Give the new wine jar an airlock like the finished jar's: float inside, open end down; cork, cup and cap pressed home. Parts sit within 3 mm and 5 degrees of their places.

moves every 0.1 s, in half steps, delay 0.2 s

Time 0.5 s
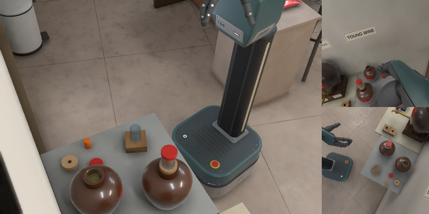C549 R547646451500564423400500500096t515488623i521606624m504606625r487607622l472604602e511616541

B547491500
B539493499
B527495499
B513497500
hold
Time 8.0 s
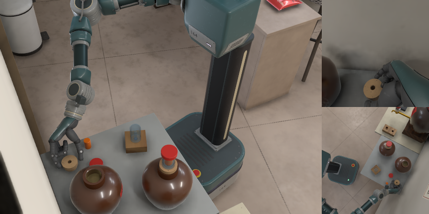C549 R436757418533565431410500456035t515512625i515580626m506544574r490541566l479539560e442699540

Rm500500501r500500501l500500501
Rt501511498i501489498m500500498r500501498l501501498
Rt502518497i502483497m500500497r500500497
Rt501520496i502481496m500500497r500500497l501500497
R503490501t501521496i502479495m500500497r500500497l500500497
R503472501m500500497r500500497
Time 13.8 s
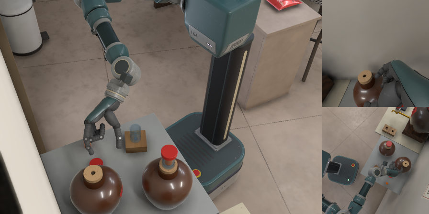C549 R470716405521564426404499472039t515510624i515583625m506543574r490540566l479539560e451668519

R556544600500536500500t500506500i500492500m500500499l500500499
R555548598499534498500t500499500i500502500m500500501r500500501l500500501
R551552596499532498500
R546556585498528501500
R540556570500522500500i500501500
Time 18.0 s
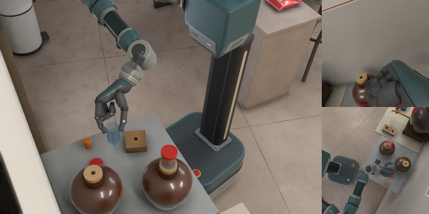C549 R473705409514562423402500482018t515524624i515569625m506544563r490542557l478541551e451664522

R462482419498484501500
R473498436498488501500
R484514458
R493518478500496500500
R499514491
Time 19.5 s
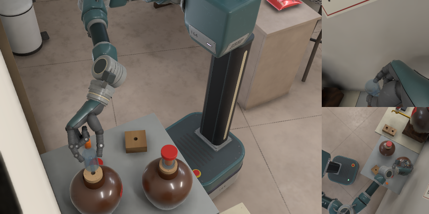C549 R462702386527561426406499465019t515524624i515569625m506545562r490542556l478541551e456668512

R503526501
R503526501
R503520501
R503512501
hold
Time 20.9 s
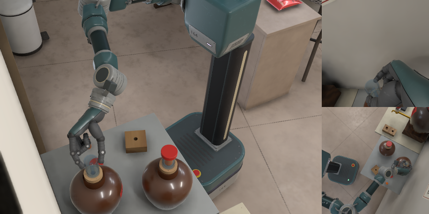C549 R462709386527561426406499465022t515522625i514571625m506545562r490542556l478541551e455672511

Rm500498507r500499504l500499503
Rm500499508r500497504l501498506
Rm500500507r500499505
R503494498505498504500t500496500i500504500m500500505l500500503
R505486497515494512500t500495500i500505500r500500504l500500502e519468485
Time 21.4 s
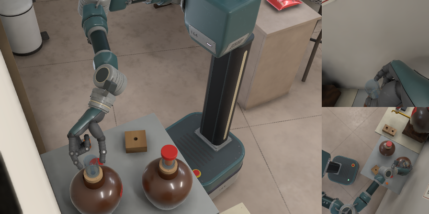C549 R462709386527561426406499465027t515518625i514575626m506544570r490540560l479540555e455672511

R509480492525492519500t500496500r500500502l500500502
R514482488527490523500r500500502
R517486482527490523500
R519490478527492523500r500500501
R524492474527492523500e547502449
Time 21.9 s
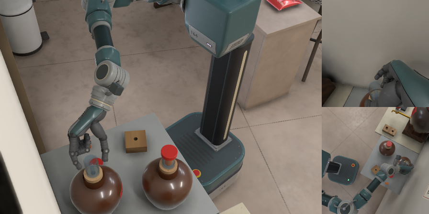C549 R463706385522576438409493459034t515513625i514580625m506543574r490541565l478540559e460665508

R527496472526490521500e546518447
R526504475523492516500e542528452
R521510478e531528464
R515518487e514528478
R507522496e500530490
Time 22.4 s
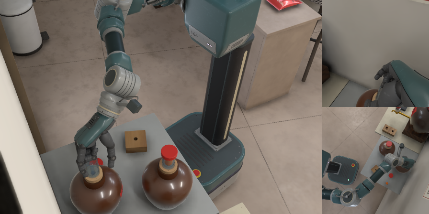C549 R469706379512590458414488450034t515513625i514580625m506543574r490540566l478540559e471666496

R503526501e497526495
R501528502e494528499
R501530502r500500501l500499501e495530496
R502538499e494534499
R502548499m500500501r500500502l501499501e493536497
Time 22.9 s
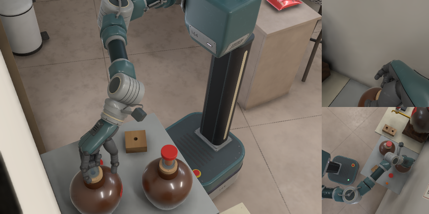C549 R470710378511590457414486450034t515513625i514580625m506543574r490540564l478540559e472671494

R502554499r500500503e492540498
R499560498l501500500e489542502
R499564498r500500504
R499558498m500500502
R497504495500500500500r500500505
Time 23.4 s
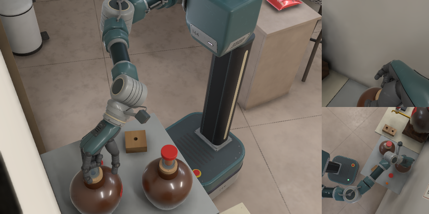C549 R470711378507591458415484450034t515513625i514580625m506544573r490540564l479539560e473675493

R497504495499500498500m500500503
Rl500501500
Rm499500500r500501503
Rm500500499
Rr500501502
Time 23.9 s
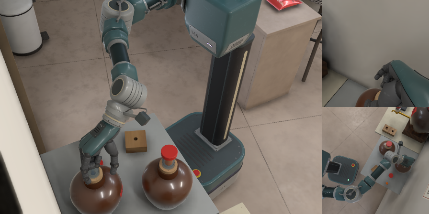C549 R469711377506591460416483449034t515513625i514580625m506544575r490539567l479539560e473674492

R500504500
hold
R501500502r500501501
hold
R501498502
R501474502l500499500
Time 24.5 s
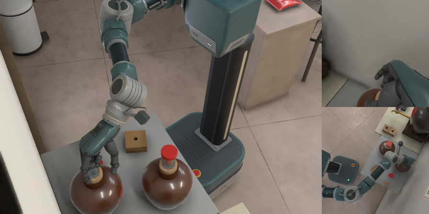C549 R470711377507591459415484449034t515513625i514580625m506544574r490540567l479540560e473674493

R501440504r499500500
R491428530496500498500
R480444567493500493500r500500499
R464478597490500490500
R459506610488498486500t500501500i500499500r500500499
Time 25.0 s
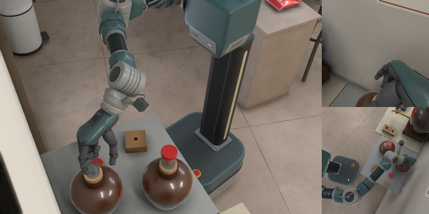C549 R469701380508590457415484450034t515513625i514580625m506544574r490540567l479539560e472670495

R460528612487498485500t500505500i500495500r500500499
R463538610487498485500
R467548605486498483500t500505500i500494500
R467556602486498483500t500504500
R467568595486498483500i501496499l500500499
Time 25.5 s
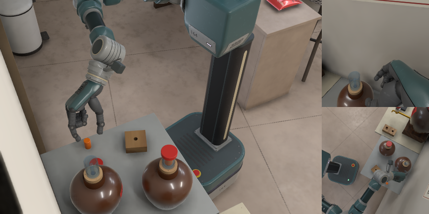C549 R458704407519583448414489451028t515517625i515576626m506544574r490540566l479539560e449672521

R470574588484498484500t500500499i500499500
R475584580485498481500t500502500i500497500
R476590575486498483500t500506499i500494499m500500498r500500499l500501499
R479598562487498485500t500500501i500499500m500500499
R484604552485498486500t500499500i500502500m500500501r500500501l500500501
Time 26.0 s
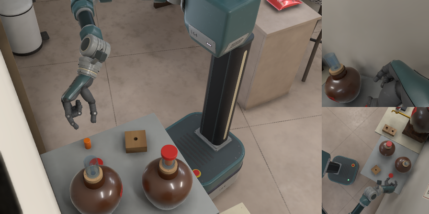C549 R450722429532572438413495450022t515521624i515572625m506544574r490540566l478539559e439688550

R490604536488498489500t500498500r500500501
R492596524490498490500m500500501
R498574511l501500500
R499556506497500495500
R503530501
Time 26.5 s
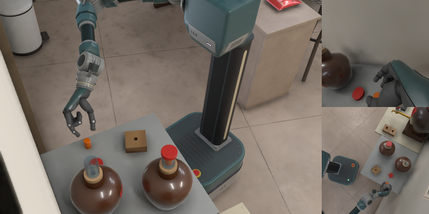C549 R447746439541561432414500449022t515521624i515572625m506544575r490540566l478539560e441706566

hold
R503500501
hold
hold
R504504495
R503512491
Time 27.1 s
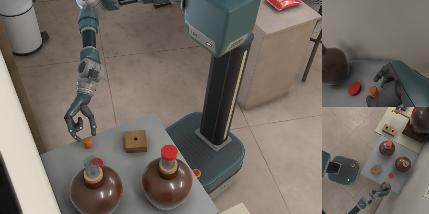C549 R447752439541560431414501449022t515521624i515572625m506544575r490540566l479539560e442711567

R503518491
R504518495t500503500i500498500
R503512498t500505500i500496500
R504506499
Rt500502500i500498500
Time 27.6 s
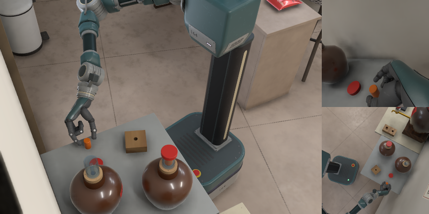C549 R447755438541560431414501449020t515523624i515571625m506544575r490540566l479539560e443713565

R503502501t501506499i501494499m500500498r500500498l500500499
Rt500501500i500499500m499500500r500500499l500500501
Rt500504499i500496499m500500499r500500499l500500499
Rt499499501i499501501m500500501r500500501l500500501
Rt500502501i500498501
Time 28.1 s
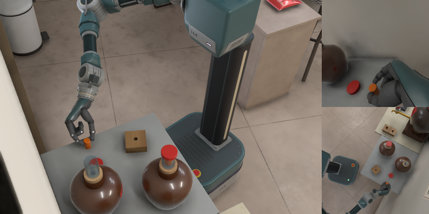C549 R447756438541560431414501449012t515528624i516566625m506543574r490540565l479539560e443714565

Rt500503501i500497501
Rt500505500i500494500
hold
Rt500506498i500493498m500500499r500500499l500500499
Rt501512496i502489496m500500497r500500497l501500497
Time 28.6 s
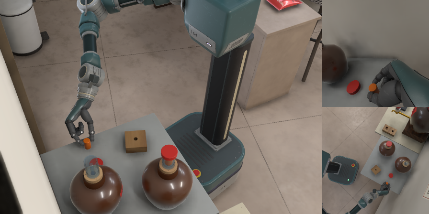C549 R447756438541560431414501449008t515530625i515564626m506543574r490540566l479539560e443714565

Rt502516495i503485495
Rm500500497r500500497l501501497
R504490499m500500497r500500497l501500497
R504474499m500500497r500500497l501500498
R503450498m500500497r500500497l500500498e490466500
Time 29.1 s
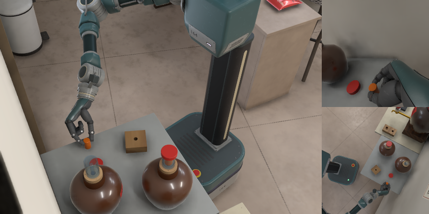C549 R447756438541560431414501449007t515532624i516563626m506544571r490540563l479540556e443714565

R503428493499502503500e488456496
R507410486501504502500m500500497r500501497l500500498e487450487
R510398476500506500500e487446477
R514394467500506500500m500500497r500501498l500501498
R515396458500506500500
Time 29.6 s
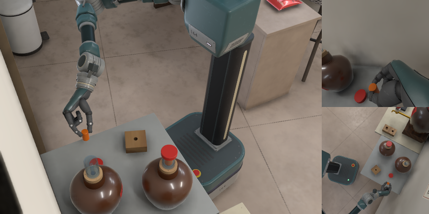C549 R448740436539560431413500451007t515532624i516563626m506544566r490541558l479540553e441706564

R518402449500506500500
R520406440500506500500m500501498r499501499l500501499
R523412434500508500500
R524416428500508500500
R525424423500508500500i501486495r500501499
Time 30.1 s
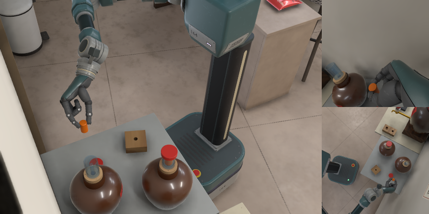C549 R451715424536560428410500455007t515532624i516563626m507544563r490542557l478541551e439694552

R526428417498508501500
R528438413499508503500
R529446408501506502500
R529458408500506500500
R528476416
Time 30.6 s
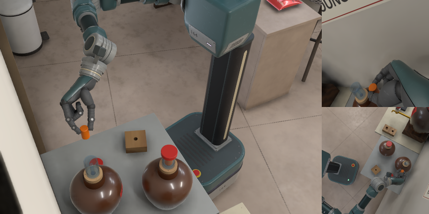C549 R457698403531560426408500461007t515532624i515563625m507545562r490543556l478541551e444684530

R521494435498504501500
R514512459
R508516480
hold
R503502498
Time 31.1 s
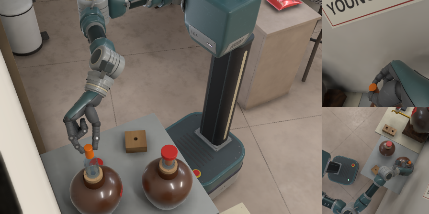C549 R462695387529560426407500464007t515532624i515563625m507545562r490543556l478541551e453681512

R503500501
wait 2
R503506501
R504512499499500503500
R504516499
R504516499
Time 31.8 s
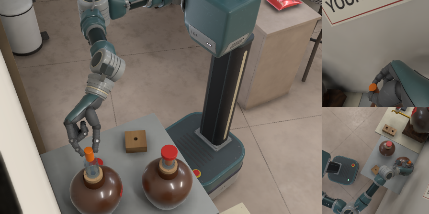C549 R462696386529560425407500464007t515532624i515563625m507545562r490543556l478541551e454682511

R503518501
R503522501
R503522501
R503518501
R503510501
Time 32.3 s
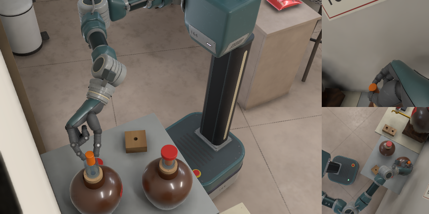C549 R462701386528560425407499464007t515532624i515563625m507545562r490543556l478541551e453684512

hold
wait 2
Rt501507498i501493498
Rt499500500i500499500
Rt500499500i500501500
Rt500499500i500501500
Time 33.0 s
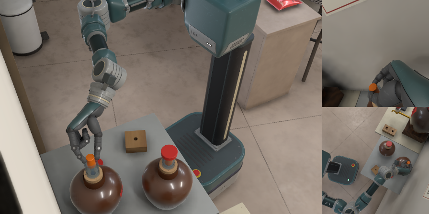C549 R462703386528560425407499464008t515531624i515563625m507545562r490543556l478541551e453686512

Rt500498500i500502500
Rt500497500i500502500
Rt500493500i500507500m500499504r500500503l500500502
Ri500505500m500499506r500499504l500499503
Ri500504500m500500506r500498507l501498506
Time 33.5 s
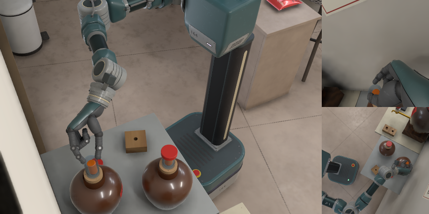C549 R462703386528560425407499464013t515528625i515566626m507545562r490543556l478541551e453686512

Rm500500506
Rm500500506r500500504l500500503
Rm500500502r500500502l500500502
Rm500500502r500500502l500500502
Rm500500502
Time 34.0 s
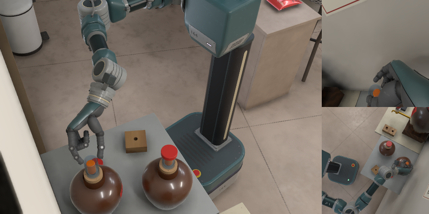C549 R462703386528560425407499464020t515522625i515572626m507543572r490541564l478540557e453686512

Rr500500501
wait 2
R502488511500502500500t500495500i500504500e496486508
R501484523503504501500t500489500i500510500e491482516
R498502547504510499500t500489500i500511500
R494538567507516500500
R492564578507520500500
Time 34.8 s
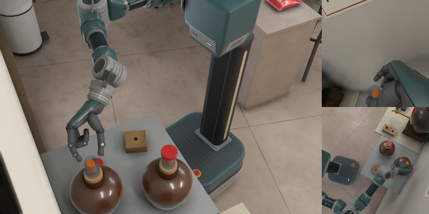C549 R462701388527560425406499465027t515518625i515576626m507544574r490541565l478539559e452683513

R494578577508524502500
R497586570510526500500
R499592563513528501500
R499596556513528501500
R499600552511528502500
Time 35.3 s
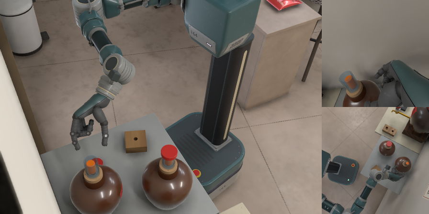C549 R459717406513565425402500483038t515511625i515583626m507544574r490541565l478539559e447690523

R499602544510528500500
R503602537510526500500
R504596524509522499500e514540485
R503586515507516500500e514520481
R501564509506510501500e511504481
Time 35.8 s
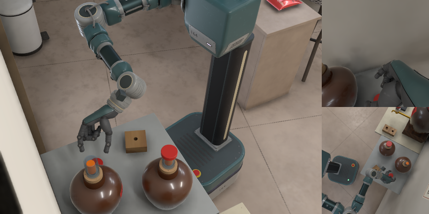C549 R458742418496572430400501507038t515511625i515583626m507544574r490541565l478539559e448701523

R503544505503506501500e507498486
R501520502e505498489
R503506501
hold
hold
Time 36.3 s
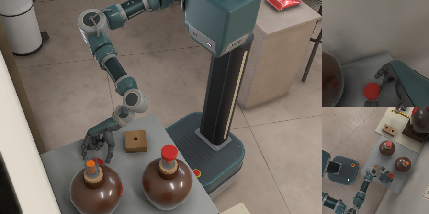C549 R458757421490574433401501516038t515511625i515583626m507544574r490541565l478539559e450703519

hold
R499506496
R499514491
R499520491501500502500
R500518493t501505500i500498500
R502512496i500496500
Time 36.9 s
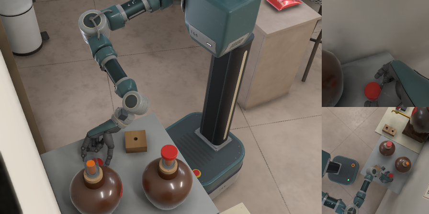C549 R457759420490574434401500516038t515511625i515583626m507544574r490541565l478539559e451704519

R502506499t500504500i500496500
R503502501t500503500
Rt500509499i501492499m500500498r500500499l501500499
Rt500516498i501486498m500500497r500500497l501500497
Rt500518496i501483497m500500497
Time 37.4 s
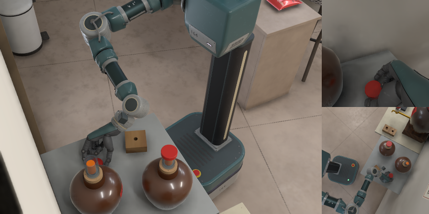C549 R457761419490574434401500515031t516516625i515580626m507544574r490541565l478539559e452705518

R502498499t500517496i501484497m500500497r500500497l501500497
R503486501m500500497r500500497
R503468501i501483497m500500497l500500498
R502440499500498500500t501515497i502483497m500500497r500500497l500500498
R502422496500496500500
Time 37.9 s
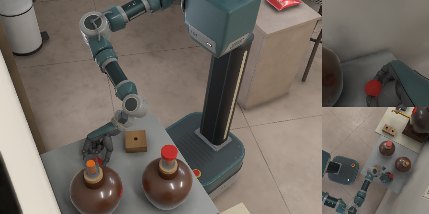C549 R457760419490574434401500515022t516522624i515575625m507544569r490541561l479540555e452705518

R503404493500494500500t501513498i502486498m500500497r500501497l500501498
R503396491500494500500t500508499i501491499m500500497l500501498
R503392486500494500500t500506499i500493499m500500497
R505394482500492500500m500501498r499501499l500501499
R506396477500492500500
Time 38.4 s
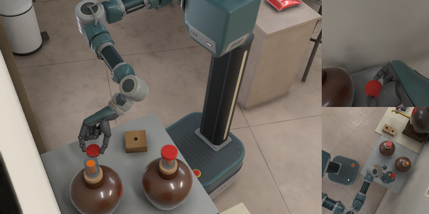C549 R457738418492574434401500512023t515521624i515575625m507544565r490541557l479540552e449694519

R506396469500490500500r500501499
R509400460500490500500
R511404452498492501500
R513414441498492501500
R513426431500494500500
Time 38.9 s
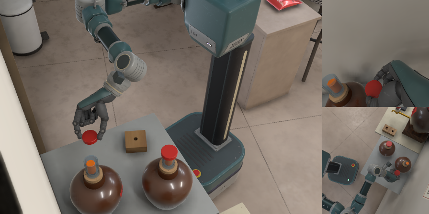C549 R458713410498575433400500504024t515521624i515575625m507545563r490542556l478541551e450680517

R514448428500494500500
R514470432
R511494449498498501500t500509499i501492499
R508508466498498501500t501511498i502490498
R504510485t500509499i501492499
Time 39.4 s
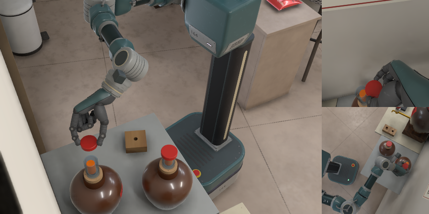C549 R461699394501575433400500499024t515521624i515575625m507545563r490542556l478541551e459673506

R502504496t501507499i501493499
hold
hold
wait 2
R504500492
R506500484501500502500
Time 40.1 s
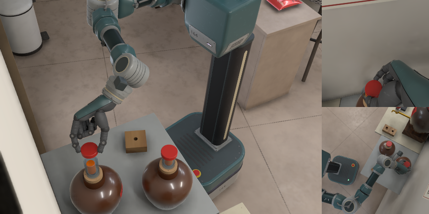C549 R462700391501574433400500499024t516521624i515575625m507545563r490542556l478541551e462674502

R507502478
R505502479
R504504485
R504504492
R502506499
